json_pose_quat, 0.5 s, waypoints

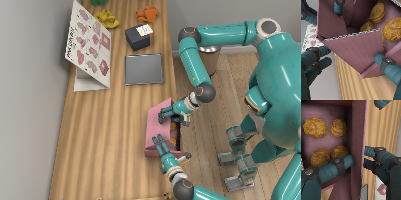R 528 19 142, 60 -4 -80, 79 -10 61, 9, tips 0 -3 136, 12 24 145, -12 23 144. L 570 113 129, 18 -91 -37, -27 32 -91, 71, tips 0 48 145, 12 -40 146, -12 -40 147. Base. Camera 622 530 1115, -4 -54 -84, -99 15 -5
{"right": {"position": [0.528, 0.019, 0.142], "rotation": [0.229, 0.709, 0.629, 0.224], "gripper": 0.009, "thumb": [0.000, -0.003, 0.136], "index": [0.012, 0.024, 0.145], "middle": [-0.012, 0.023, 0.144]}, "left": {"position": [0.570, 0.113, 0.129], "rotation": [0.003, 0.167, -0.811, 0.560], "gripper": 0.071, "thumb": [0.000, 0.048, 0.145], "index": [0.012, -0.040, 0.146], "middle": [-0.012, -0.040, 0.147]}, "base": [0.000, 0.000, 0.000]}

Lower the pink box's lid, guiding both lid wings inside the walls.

{"right": {"position": [0.524, 0.020, 0.130], "rotation": [0.219, 0.710, 0.635, 0.211], "gripper": 0.023, "thumb": [0.000, -0.020, 0.143], "index": [0.012, 0.022, 0.145], "middle": [-0.012, 0.021, 0.145]}, "left": {"position": [0.572, 0.115, 0.120], "rotation": [0.006, 0.171, -0.811, 0.559], "gripper": 0.078, "thumb": [0.000, 0.054, 0.145], "index": [0.012, -0.039, 0.146]}}
